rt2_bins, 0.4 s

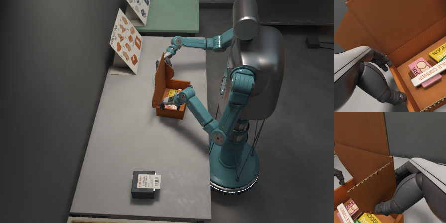R 509 -89 156, -26 70 -67, 94 35 0, 36, tips 14 7 125, 21 59 125, 5 57 125. L 414 132 98, -2 -21 -98, -100 -1 2, 71, tips 17 -5 124, 23 -92 125, 4 -90 125. Base. Camera 130 1323 1485, 16 -63 -76, -97 -23 -2

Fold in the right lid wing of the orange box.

0 129 129 128 128 128 128 217 129 135 127 127 123 127 128 124 127 128 128 128 128 128 128 69 128 128 128 128 128 128 128 128 128 128 128 128
